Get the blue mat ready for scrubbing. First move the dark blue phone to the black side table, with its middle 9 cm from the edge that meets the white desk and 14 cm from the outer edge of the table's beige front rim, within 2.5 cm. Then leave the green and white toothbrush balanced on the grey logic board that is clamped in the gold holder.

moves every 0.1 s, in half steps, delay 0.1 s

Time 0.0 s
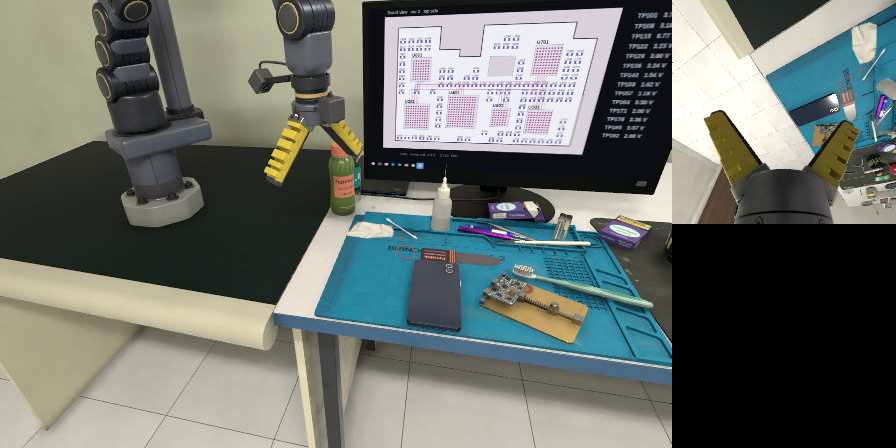C529 R491547370500600501575500566088e461467395

hold
R513508499500486500500
R531522499499466501500
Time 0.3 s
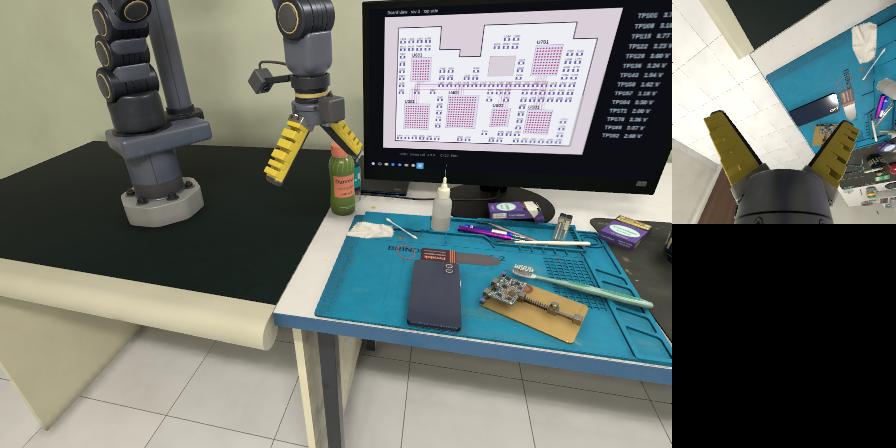C529 R491547370500600501574500567088e461467395

R543530500500450503500
R544528498500442503500
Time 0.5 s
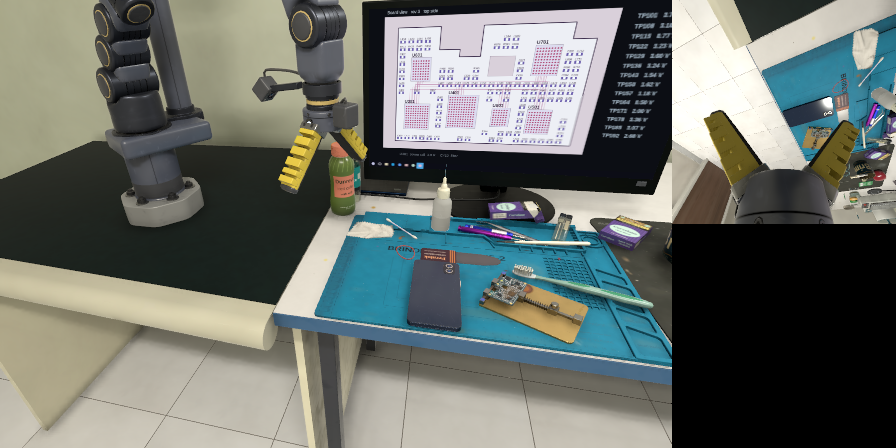C529 R495550370499600500563501578088e464470395

R541528498499440501500
R540526497499440501500
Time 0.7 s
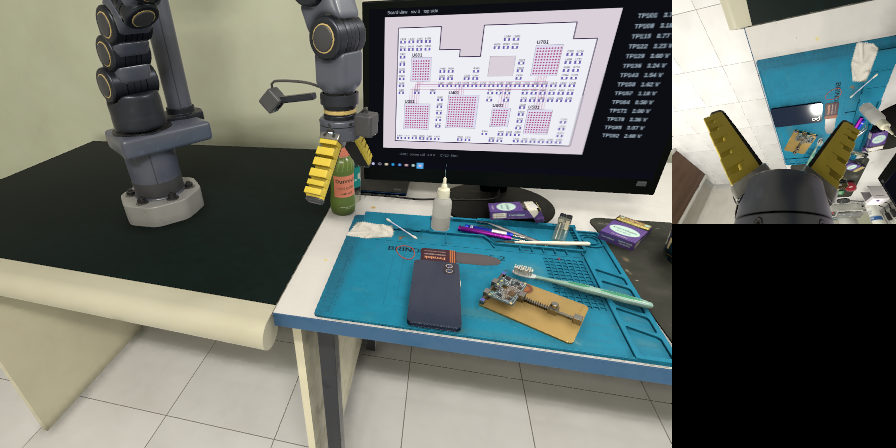C529 R500553370498600500545501590088e468474394

R537524499499440501500
R534524499499440501500
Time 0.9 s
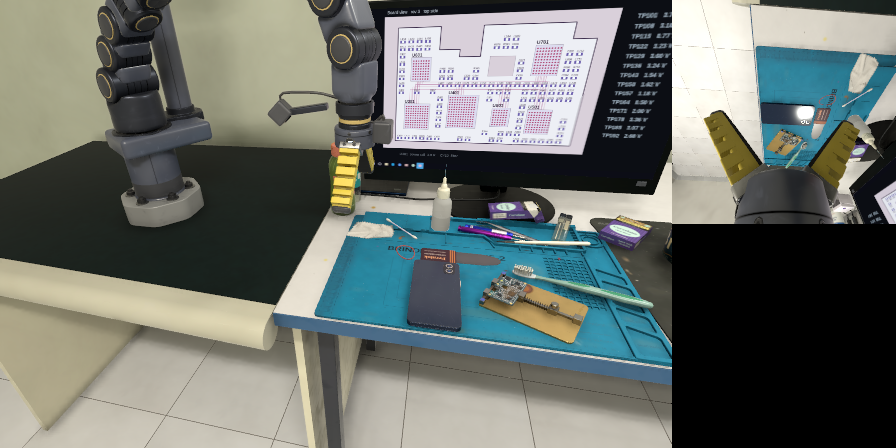C529 R504556369497600499524501597088e471478394

R531524499499440501500
R530524498499442501500
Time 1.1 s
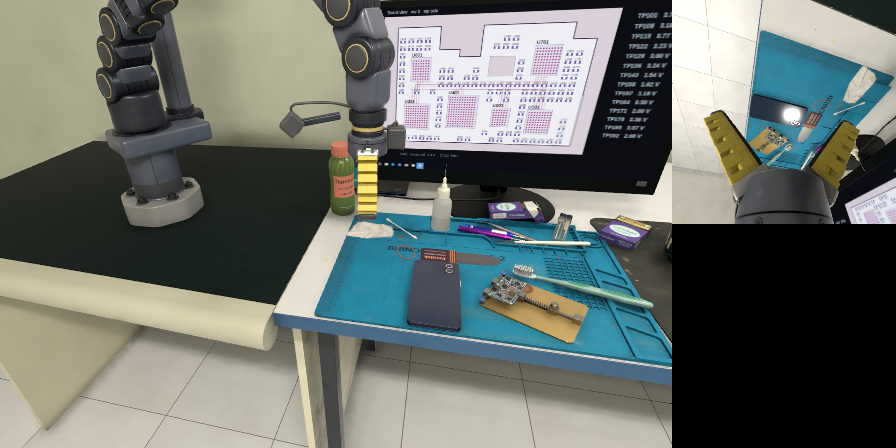C529 R507558369497600498501502600088e474481394

R531526496499442501500
R531526499497440500500
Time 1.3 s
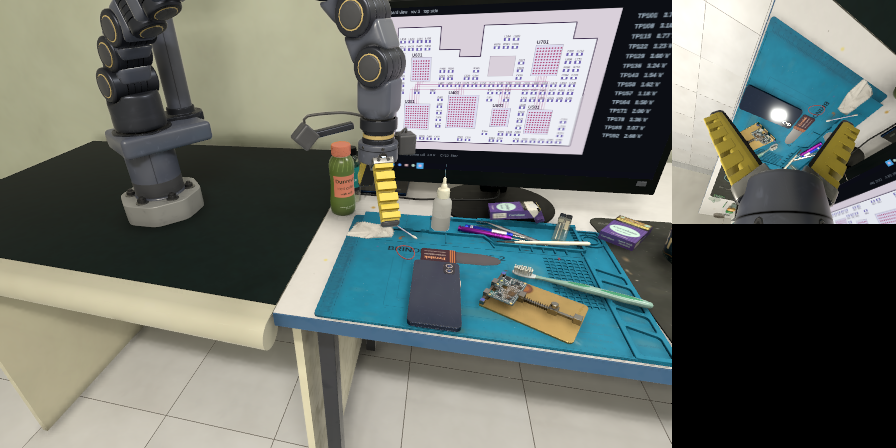C529 R510561369497600497480502598088e477485394

R531526499497440500500
R530528498497440500500
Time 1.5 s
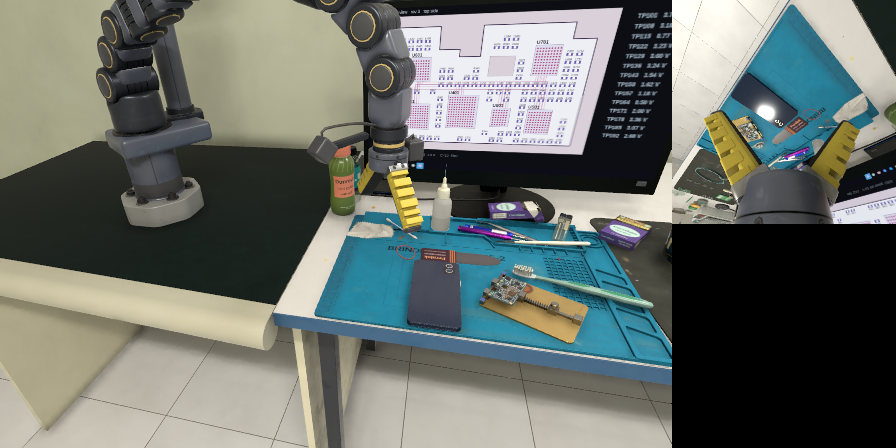C529 R514564369498600496458503591088e479489394

R530530498499440501500
R530530498499442499500
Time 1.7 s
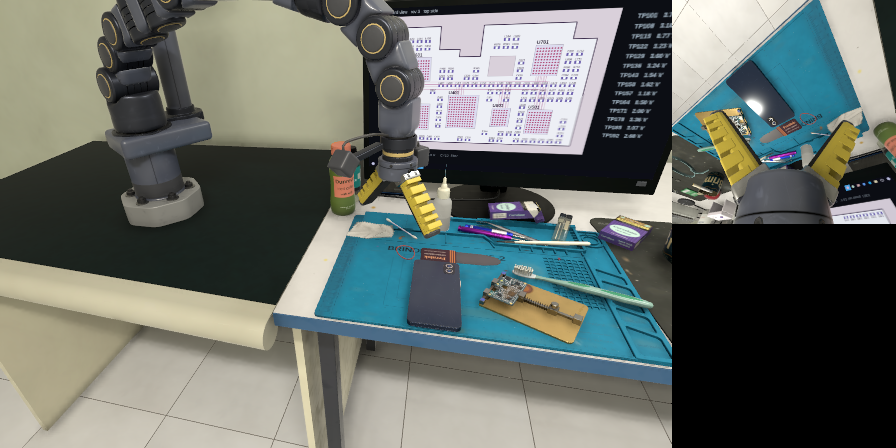C529 R517567369499600495439503579088e481493394

R527536497499442499500
R527538497497440500500
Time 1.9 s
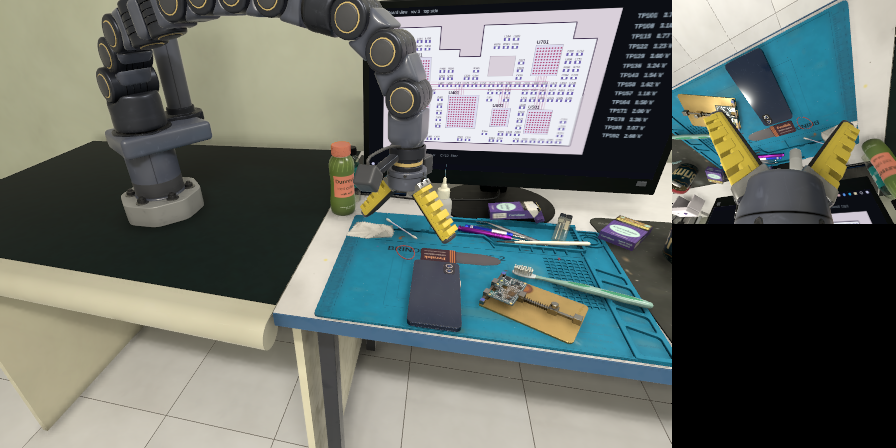C529 R520570368500600495424504565088e482498393

R526544499497442500500
R521548497497446500500
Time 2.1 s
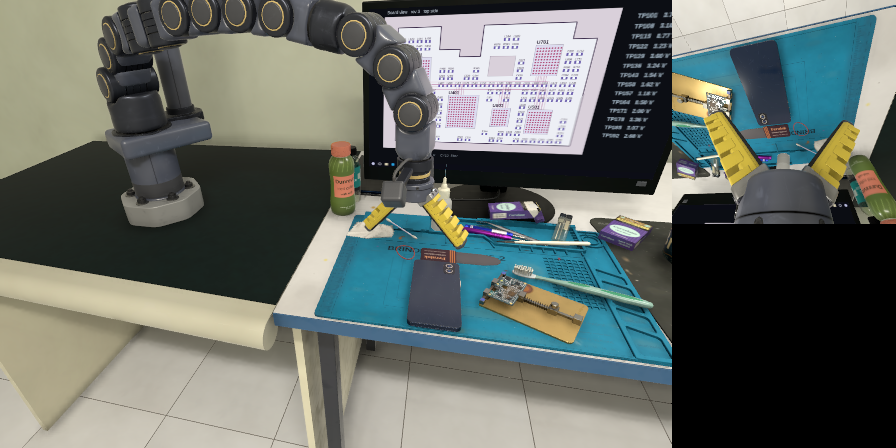C529 R523575368501600494411504546088e483503392

R516546494499460499500
R513540497
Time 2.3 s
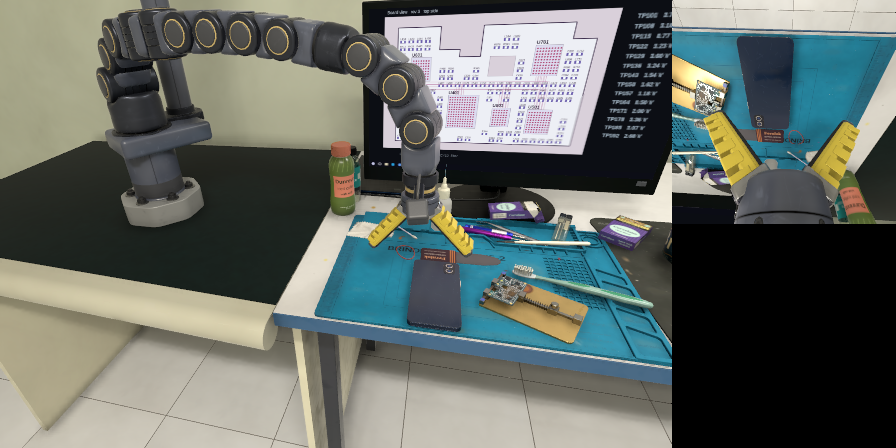C529 R525580368502600494404504529088e484510392

R506530498500496500500
R501516499
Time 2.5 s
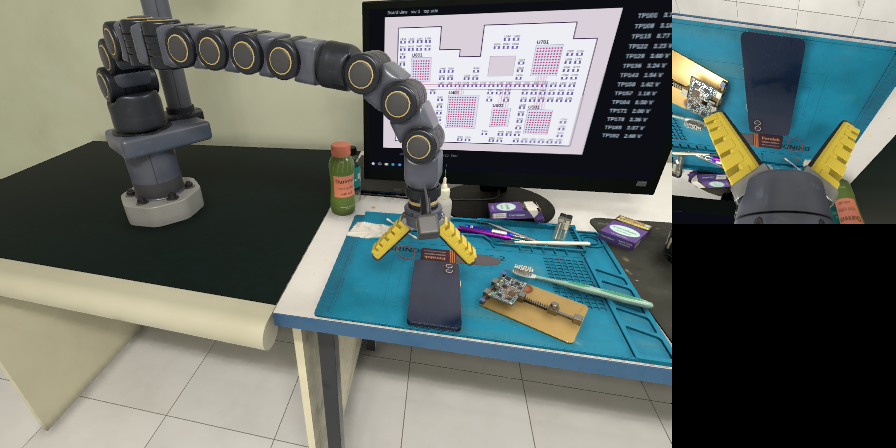C529 R526585367503600494403505524088e484517391

R501508499
hold
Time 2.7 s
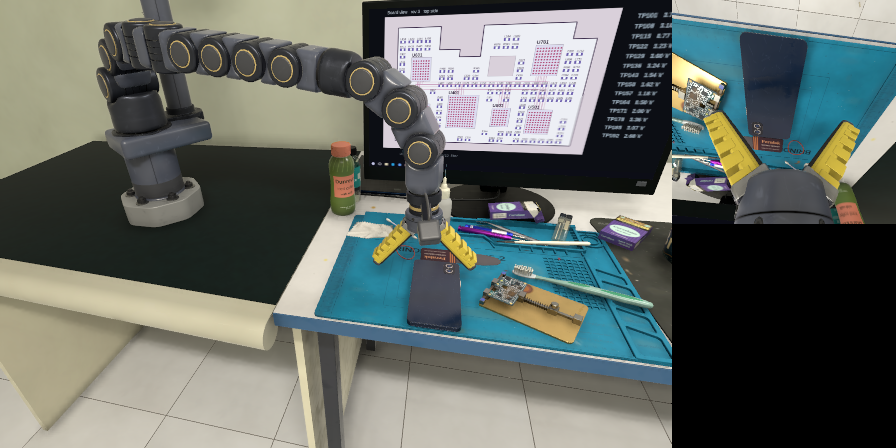C529 R526585367503600494403505524088e484518391

hold
R499504501
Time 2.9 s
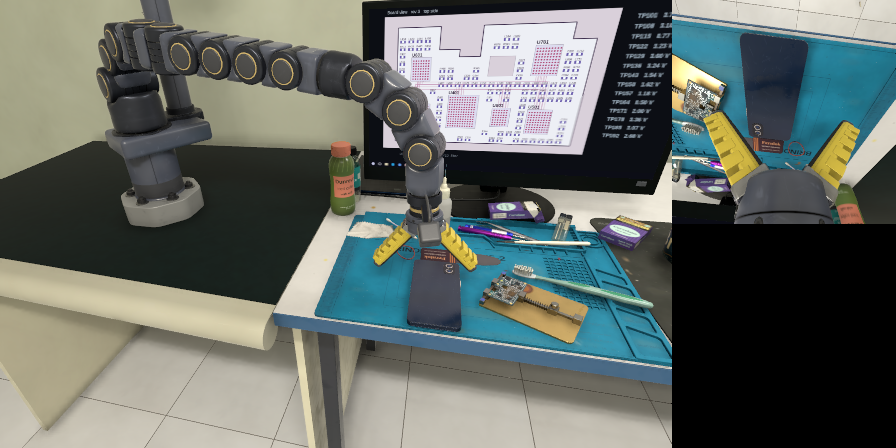C529 R527586367503600494403505524088e484518391

R500518500
R502534496
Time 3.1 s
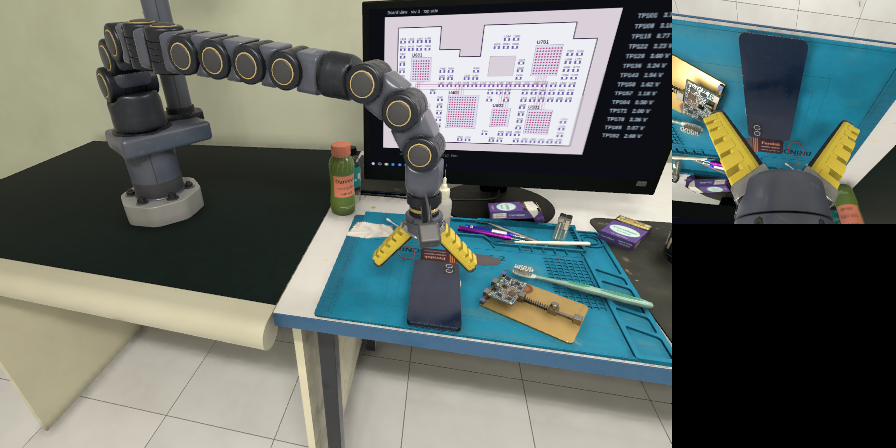C529 R526586367503600494403505524088e484519391

R503542495e507546505
R503540497e509540508
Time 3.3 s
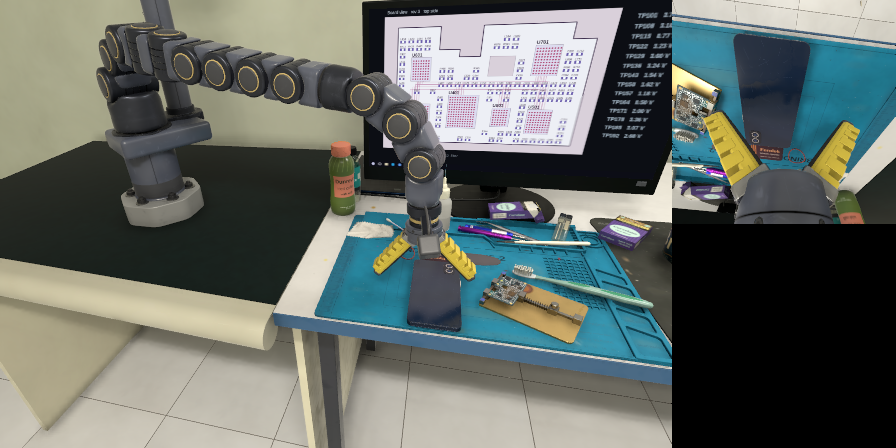C529 R527591366503600494403504524088e485523391

R501536499500502500500e508534509
R499526499500502500493
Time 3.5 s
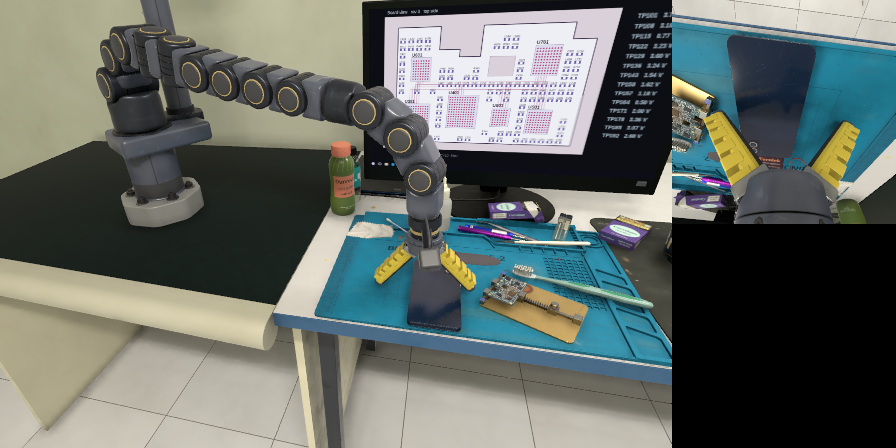C529 R527595366503600494403504525088e486527391

R496508501501500501500
R491496502504500502486
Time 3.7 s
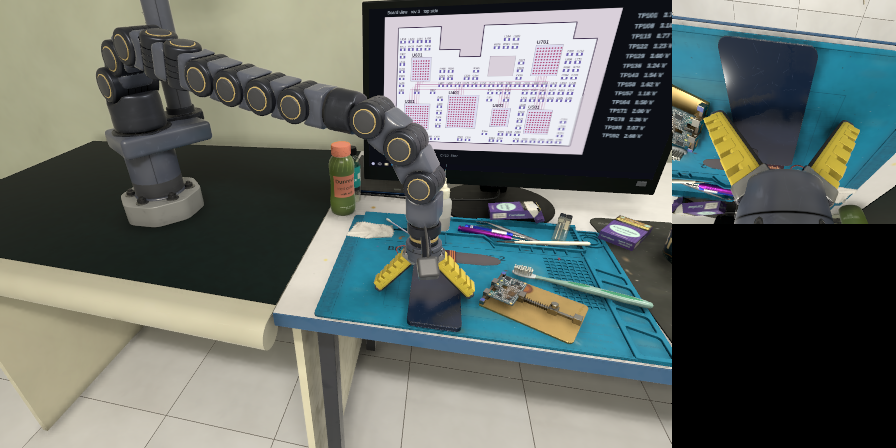C529 R526597366502600494403504525088e486530392

R489490502504500502500
R486490502505500503481
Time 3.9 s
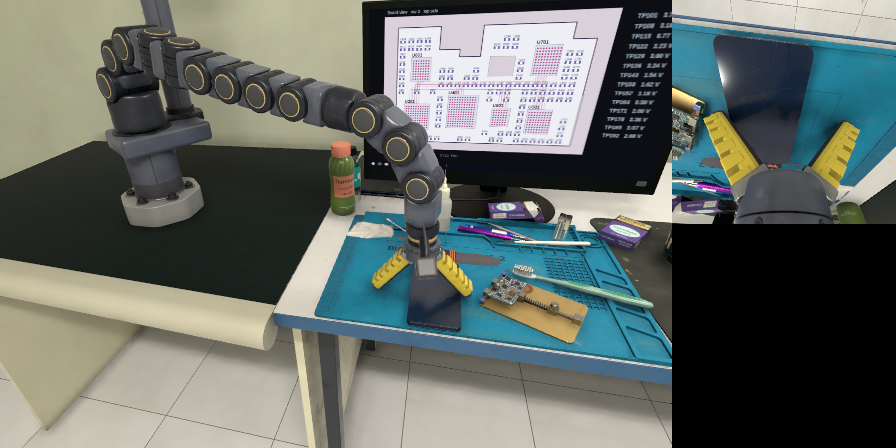C529 R526596367502600496403503525088e486529392

R487490501507500502500
R486496502507500502500
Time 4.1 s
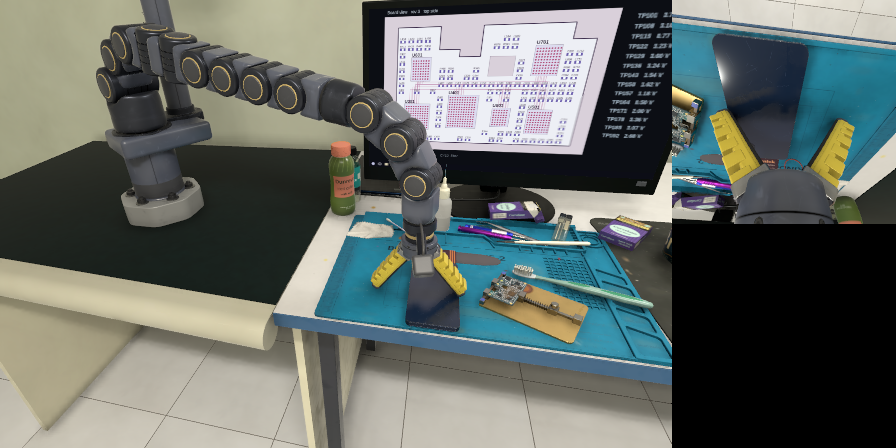C529 R525594367502600497403502525078e485526391

R491506502
R500510500503500503500
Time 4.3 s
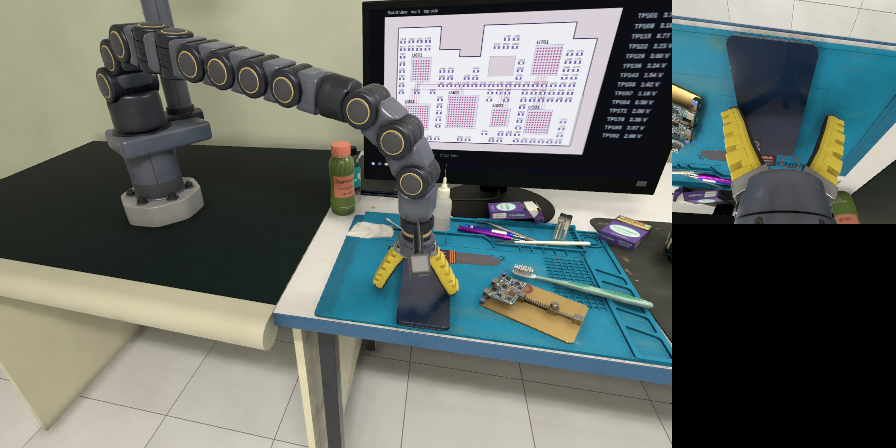C529 R524594367502600500403502525073e484524390

hold
R496512501501500504481
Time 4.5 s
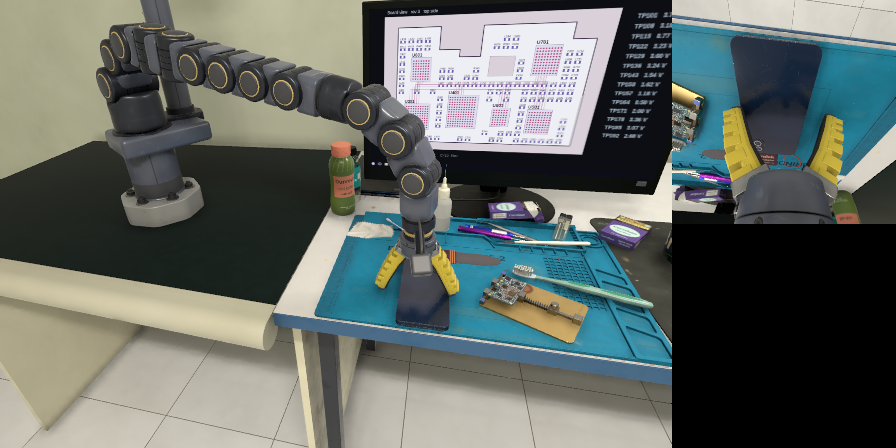C529 R524594367502600500403502525071e485525390

R496512501
hold
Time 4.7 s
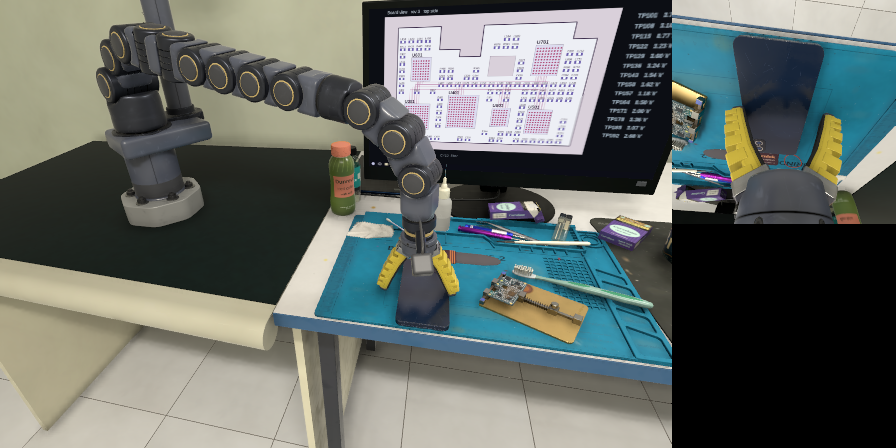C529 R525593366503600499403503525064e485525390

hold
hold
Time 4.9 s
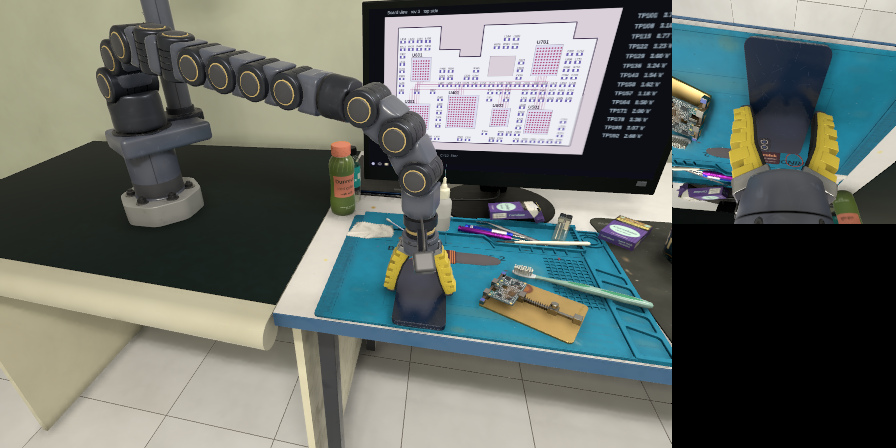C529 R525593366503600499403503525059e485525390

hold
R490518504504500507506
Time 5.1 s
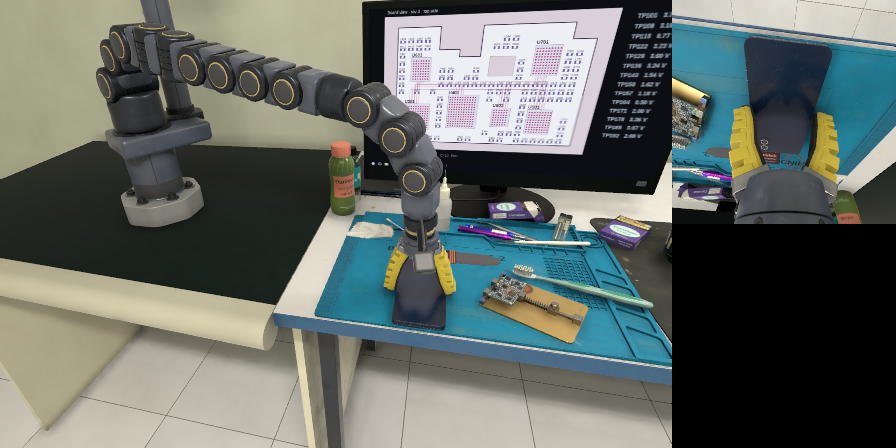C529 R525593366503600499403504525059e485525390

hold
hold
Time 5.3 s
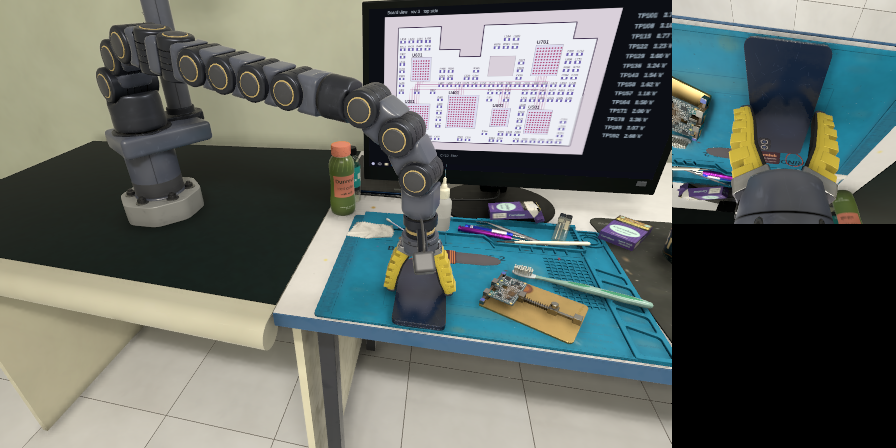C529 R525593366503600499403503525059e485525390

hold
hold
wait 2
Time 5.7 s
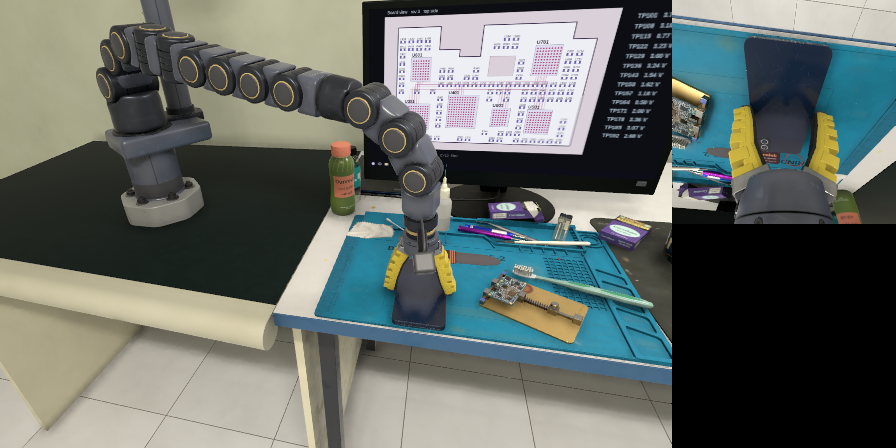C529 R525593366503600500403503525059e485525390

hold
hold
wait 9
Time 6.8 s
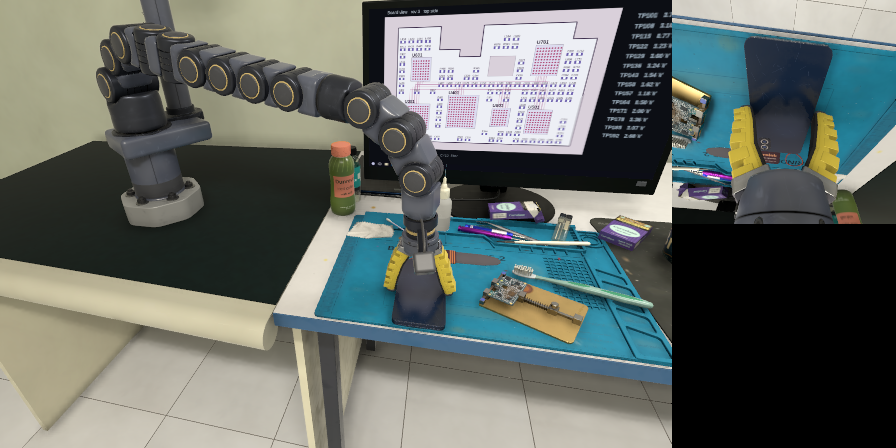C529 R525593366503600500403503525059e485525390

hold
hold
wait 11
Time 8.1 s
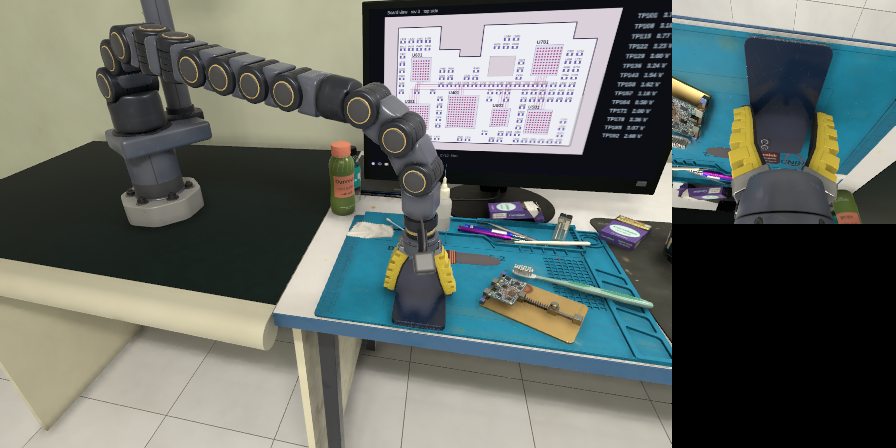C529 R525593366503600500403503525059e485525390

hold
hold
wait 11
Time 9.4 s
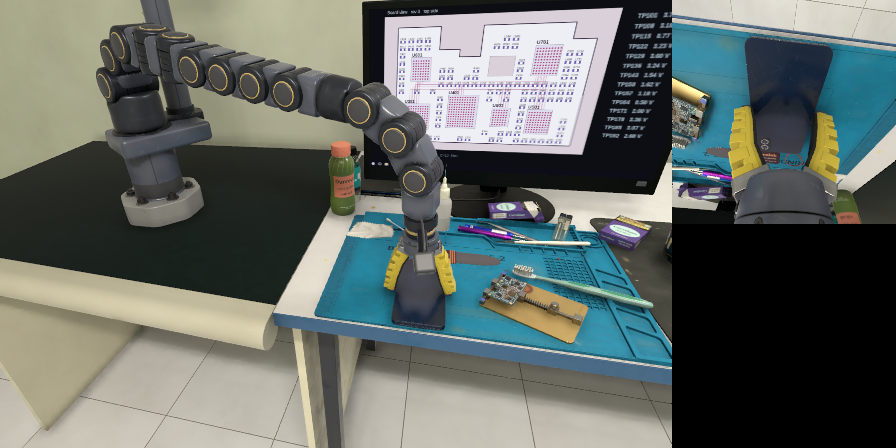C529 R525593366503600500403503525059e485525390

hold
R488514505
R487510503
R486504505
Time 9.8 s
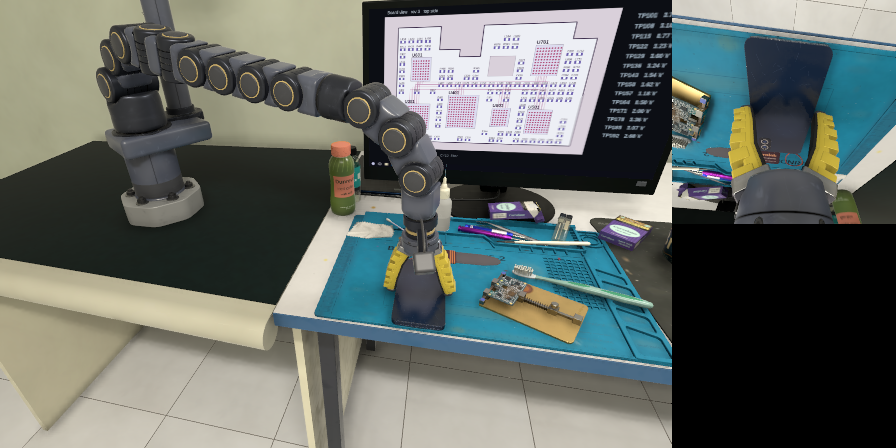C529 R525593367503600500403503525059e485524390

R483496505
R480492507501500504506
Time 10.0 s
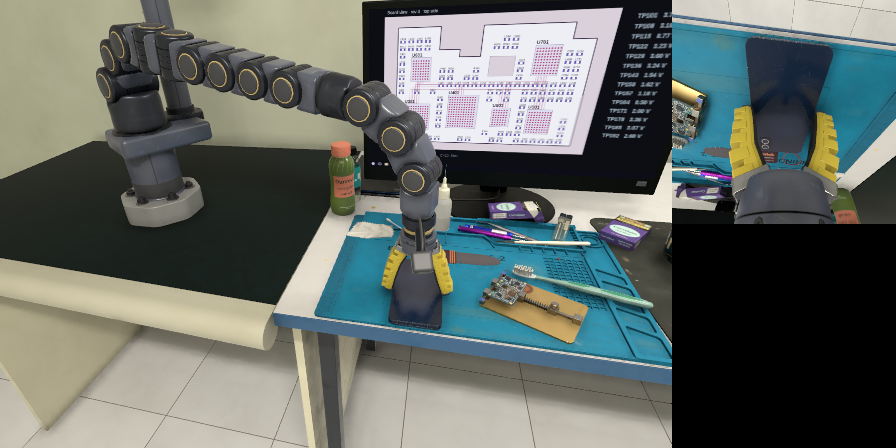C529 R524592367502600500403502525058e484523389

R481488506
R487492503500500500500
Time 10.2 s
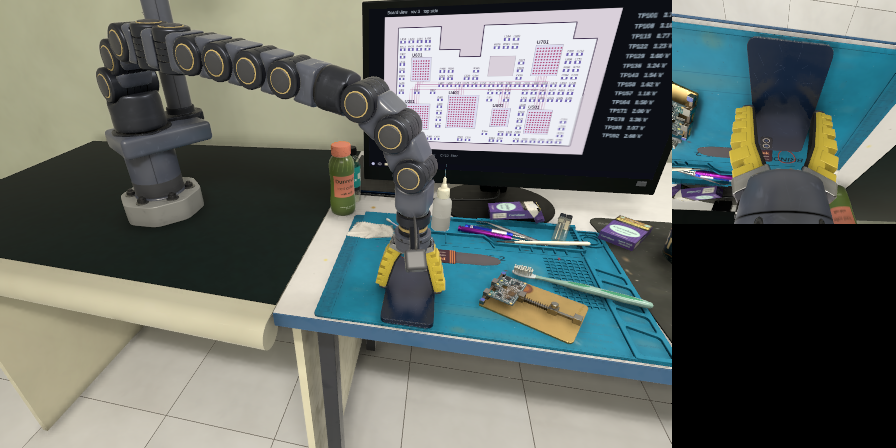C529 R522592367500600501403500525055e484520389

hold
hold
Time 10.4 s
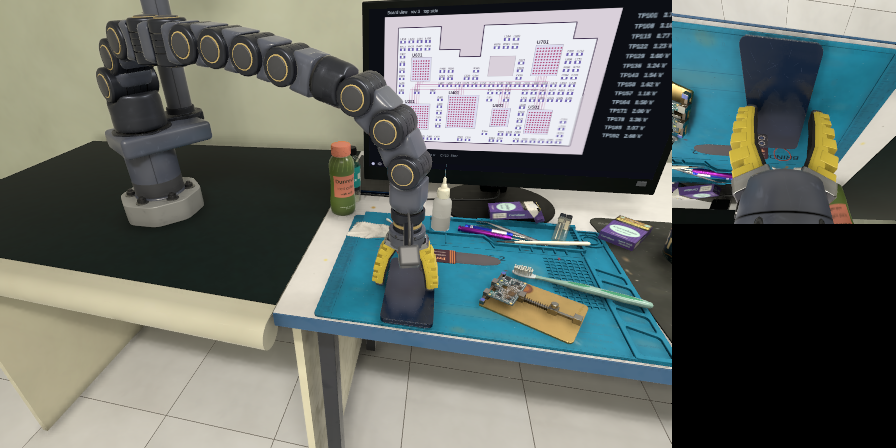C529 R520591368500600501403500525054e483517389

hold
hold
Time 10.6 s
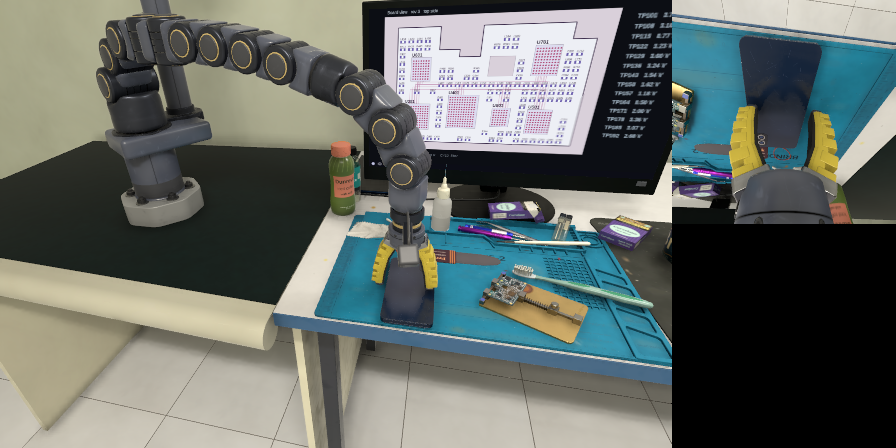C529 R520591368500600501403500525054e483517389

hold
R500500500500500500516
hold
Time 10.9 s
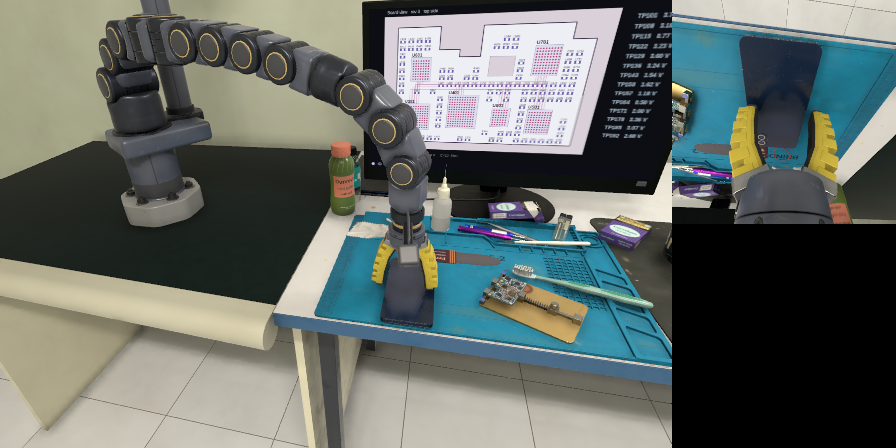C529 R520591368500600501403500525061e483517389

hold
hold
